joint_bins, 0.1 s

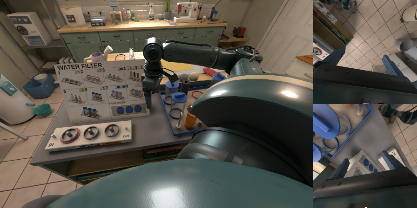R joints 67 74 -63 122 87 -97 20, 368 -319 1047, 1 1 -100, -44 90 0, 98. L joints 143 84 -113 111 -74 115 -150, 330 419 1206, 0 0 -100, 0 100 0, 110. Torso joints 474. Base. Head -45 46. Camera 87 -57 1403, 49 -49 -72, -71 -71 0

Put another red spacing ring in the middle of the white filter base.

124 145 129 130 133 135 110 227 128 128 128 128 128 128 128 255 128 128 128 128 128 128
